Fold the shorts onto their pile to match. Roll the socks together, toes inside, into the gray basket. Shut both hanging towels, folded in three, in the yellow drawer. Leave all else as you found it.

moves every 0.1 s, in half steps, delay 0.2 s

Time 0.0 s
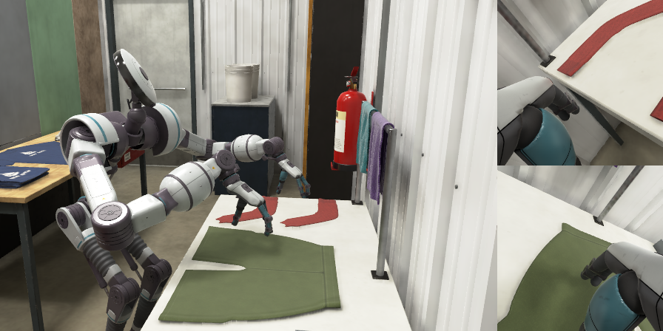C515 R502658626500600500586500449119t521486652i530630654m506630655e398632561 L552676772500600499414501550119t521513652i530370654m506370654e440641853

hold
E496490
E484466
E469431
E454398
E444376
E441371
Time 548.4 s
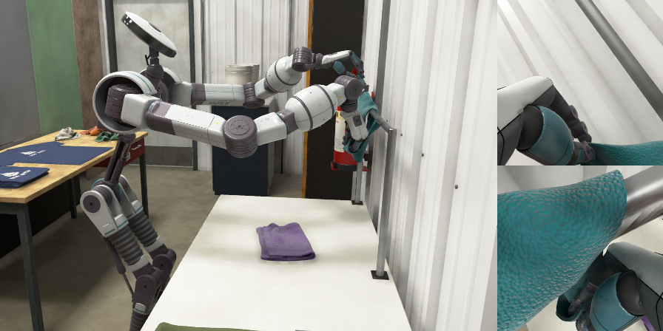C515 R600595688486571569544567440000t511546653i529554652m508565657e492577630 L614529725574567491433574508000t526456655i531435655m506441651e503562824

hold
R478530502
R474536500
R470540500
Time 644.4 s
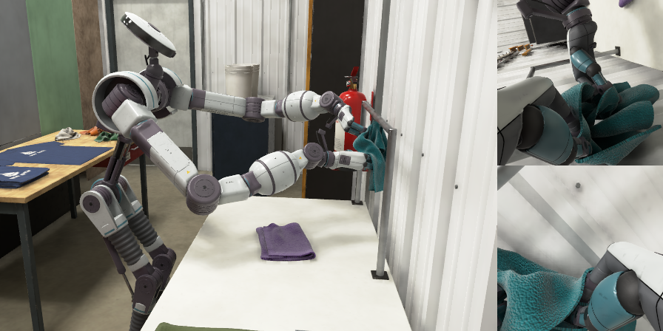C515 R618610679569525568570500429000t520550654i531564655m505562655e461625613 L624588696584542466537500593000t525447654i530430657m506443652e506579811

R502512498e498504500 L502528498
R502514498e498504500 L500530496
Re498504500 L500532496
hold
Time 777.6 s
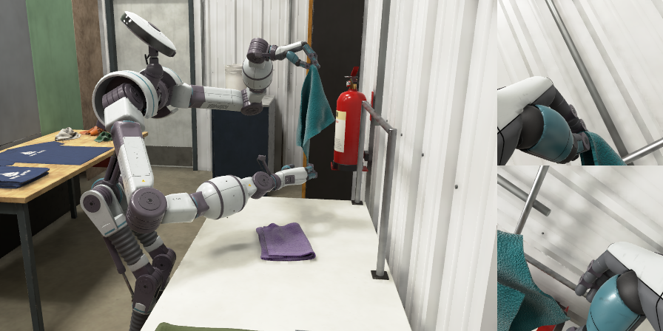C515 R552621691529500596596500471050t521523653i530593655m506594654e418627581 L564521713569567473432573510000t530442652i530426658m507447649e501570826

hold
hold
hold
hold
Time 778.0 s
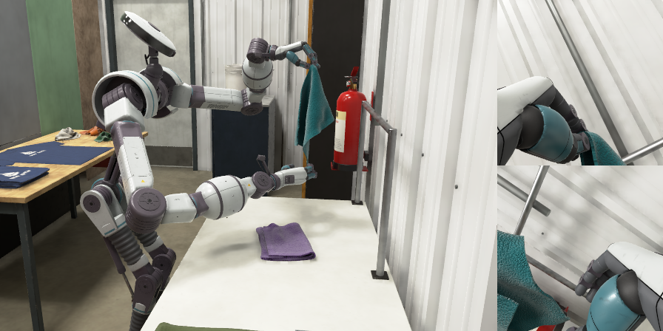C515 R552621691529500596596500471050t521523653i530593655m506594654e418628581 L564521713569567473432573510000t530442652i530426658m507447649e501570826

hold
hold
hold
hold
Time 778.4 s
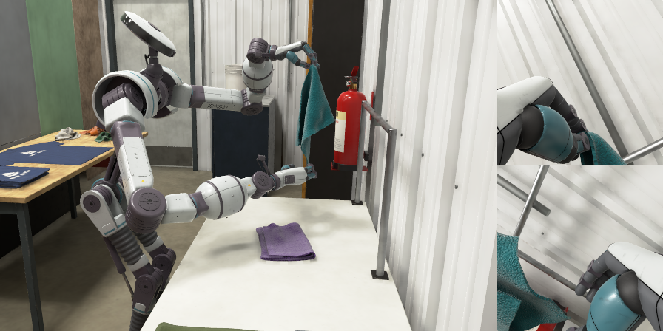C515 R552621691529500596596500471050t521523653i530593655m506594654e418628581 L564521713569567473432573510000t530442652i530426658m507447649e501570826

hold
hold
hold
hold
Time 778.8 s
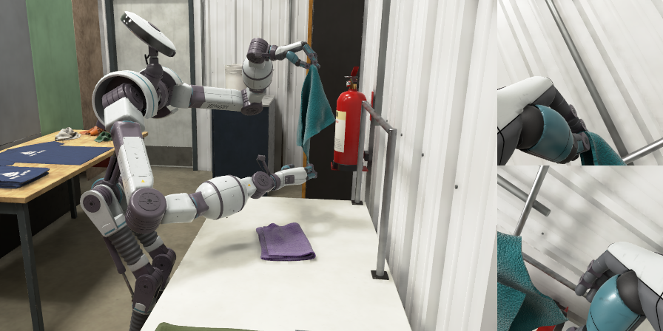C515 R552621691529500596596500471050t521523653i530593655m506594654e418628581 L564521713569567473432573510000t530442652i530426658m507447649e501570826

hold
hold
hold
hold
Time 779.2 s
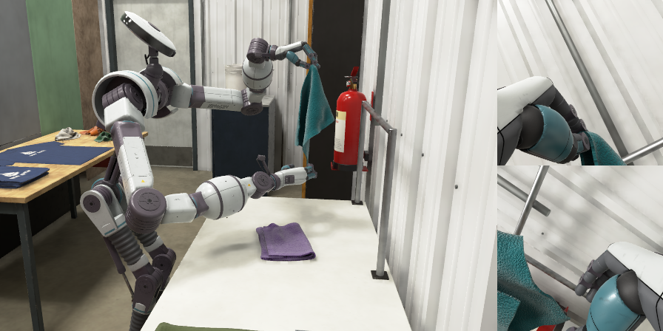C515 R552621691529500596596500471050t521523653i530593655m506594654e418628581 L564521713569567473432573510000t530442652i530426658m507447649e501570826

hold
hold
hold
hold
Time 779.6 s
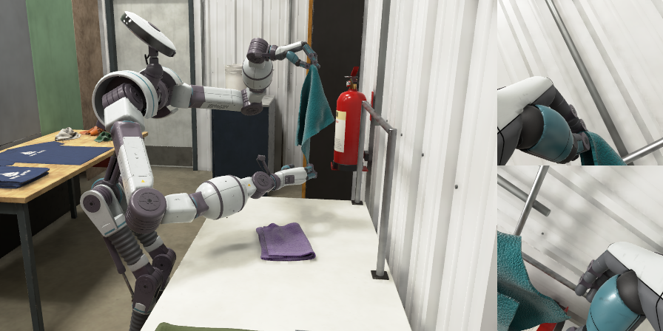C515 R552621691529500596596500471050t521523653i530593655m506594654e418628581 L564521713569567473432573510000t530442652i530426658m507447649e501570826

hold
hold
hold
hold
